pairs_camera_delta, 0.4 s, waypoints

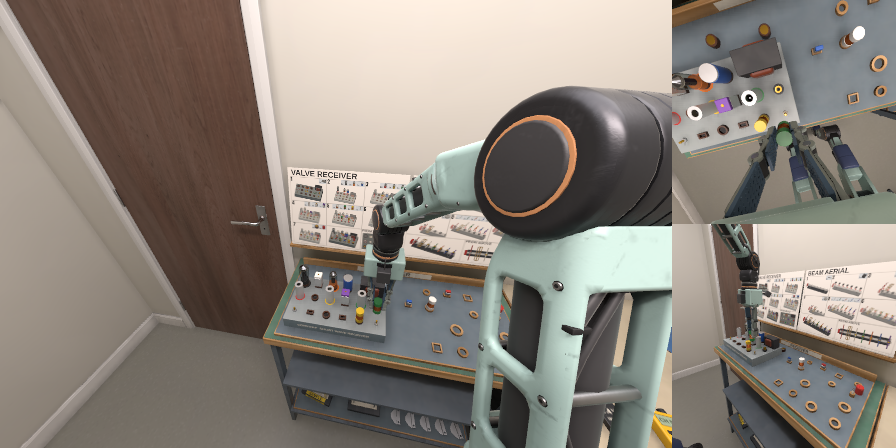R 121 223 648, 0 84 54, 98 10 -16, 22. Base. Camera 713, 0 -84 -55

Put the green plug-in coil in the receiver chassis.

position x=-119 y=-18 z=+21 rotation rx=+0.1 ry=-0.2 rz=+0.3 grip=-10 | base forward=+0 left=+0 turn_left=+0.0
